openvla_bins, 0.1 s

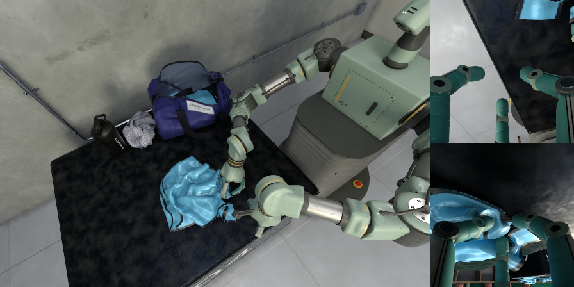R 52 197 839, -14 83 54, 49 54 -68, 29, tips 0 -21 146, 20 12 147, -20 12 147. L 156 254 689, 6 55 83, -62 -63 46, 52, tips 0 34 147, 30 -17 147, -29 -17 147. Camera 834, -9 -54 -83

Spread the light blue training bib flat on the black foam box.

128 128 128 128 128 128 40 128 129 128 127 127 128 129 127 128 128 128 128 128 128 128 94 128 128 128 128 128 128 128 128 128
